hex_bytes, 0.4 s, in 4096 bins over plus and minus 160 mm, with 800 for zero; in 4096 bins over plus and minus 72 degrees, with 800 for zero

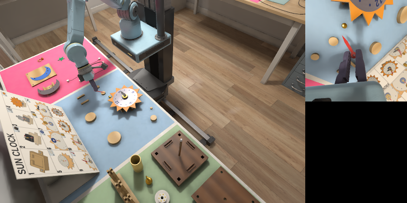R -324 648 605, 29 87 -41, 28 -48 -83, 12. Base. Camera 1525, -5 79 62, 100 6 0

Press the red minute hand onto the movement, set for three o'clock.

8EA8A881C8B073D4EFFFD800800800
